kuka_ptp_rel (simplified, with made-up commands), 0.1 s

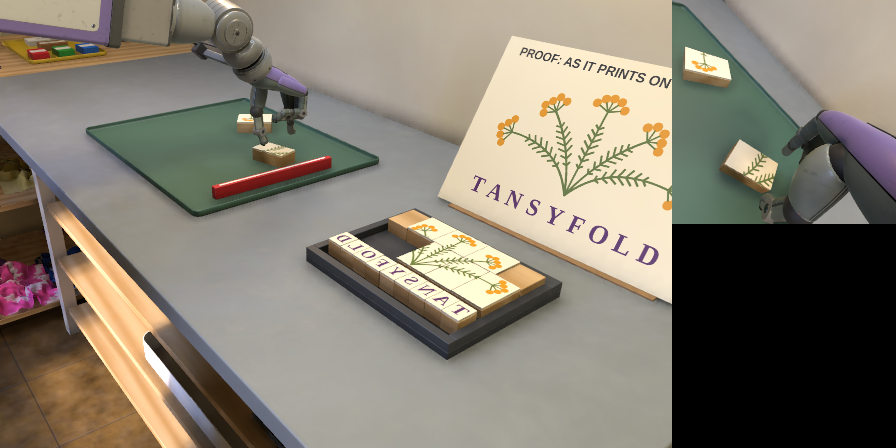R joints -1 77 53 9 -39 -16, 679 41 67, 2 -1 -100, 98 19 2, 29, tips 15 14 122, 15 80 123, 7 36 86, -9 31 78, -18 32 70. Torso joints 710. Base. Camera 99 -868 443, 55 70 -46, 79 -61 2

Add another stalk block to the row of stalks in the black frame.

PTP_REL {A1 -0.29, A2 -0.39, A3 2.7, A4 0.93, A5 0.19, A6 -1.89}
GRIP(29.6)
